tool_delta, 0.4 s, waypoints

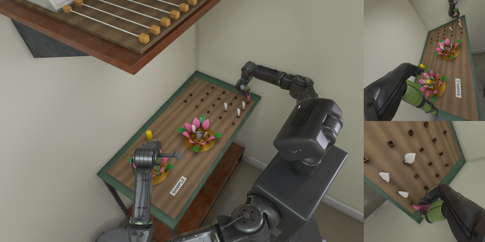R 348 1104 1089, 56 83 -2, -73 51 46, 4, tips 15 36 124, 24 54 126, 7 55 125, -10 40 58, -21 40 53. L -132 881 514, 0 100 0, 2 0 -100, 96, tips 15 12 123, 21 -106 124, 4 -106 125, -13 -107 122, -28 -104 102. Base. Camera 1192, -3 78 63, 100 4 0

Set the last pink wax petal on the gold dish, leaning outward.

R514477446507514523496t502515495i498492497m499493497r500501498l500501498 L500500500500500500500t500500500 B500500500
